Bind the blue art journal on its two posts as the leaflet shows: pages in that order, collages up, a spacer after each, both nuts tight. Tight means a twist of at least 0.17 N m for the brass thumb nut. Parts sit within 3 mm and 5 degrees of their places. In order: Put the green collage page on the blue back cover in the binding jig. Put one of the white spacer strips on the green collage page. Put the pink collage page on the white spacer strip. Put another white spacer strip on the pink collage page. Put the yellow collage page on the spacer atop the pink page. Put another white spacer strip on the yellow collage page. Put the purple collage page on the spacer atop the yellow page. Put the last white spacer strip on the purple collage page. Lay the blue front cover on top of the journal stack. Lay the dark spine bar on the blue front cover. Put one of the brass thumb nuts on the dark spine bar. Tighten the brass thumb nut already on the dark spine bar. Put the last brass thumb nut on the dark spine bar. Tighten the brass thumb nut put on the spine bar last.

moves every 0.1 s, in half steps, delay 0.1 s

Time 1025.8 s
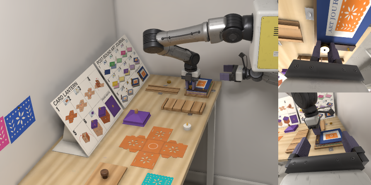C529 R597748755406506535535500594094e710749696 L555771755500600500581500441024e506679708

L500500500500610500500
L500500500502610501500
L500500500502610501500
L500500500500610500500
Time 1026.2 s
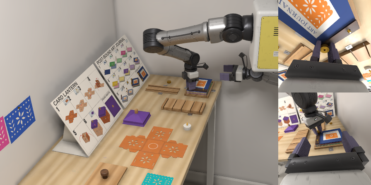C529 R597748755406506535535500594094e710749696 L555771755500600500511500401024e506679708

L500500500502610501500
L500500500502610501500
L500500500500612500500
L500500500500610500500
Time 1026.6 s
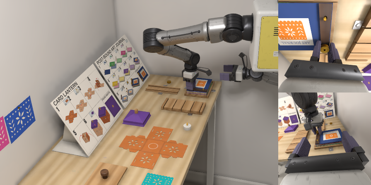C529 R597748755406506535535500594094e710749696 L555771755500600500433500425024e506679709

L500500500500610500500
L500500500500610500500
L500500500500612500500
L500500500500610500500
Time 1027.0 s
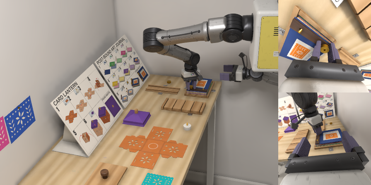C529 R597748755406506535535500594094e710749696 L555771755500600500400500500024e506678709

L500500500500610500500
L500500500500608500500
L500500500500574500500
hold
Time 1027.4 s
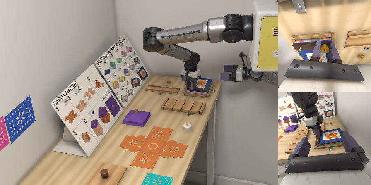C529 R597748755406506535535500594094e710749696 L555771755500600500425500566024e506678709

L500500500500504500500
hold
L500500500500500500510
L500500500500500500508
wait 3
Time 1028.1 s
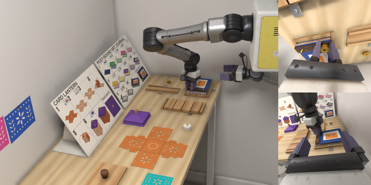C529 R597748755406506535535500594094e710749696 L555771755500600500426500567030e506678709

hold
L500500500500498500500
L500500500500462500500
L500500500500418500500
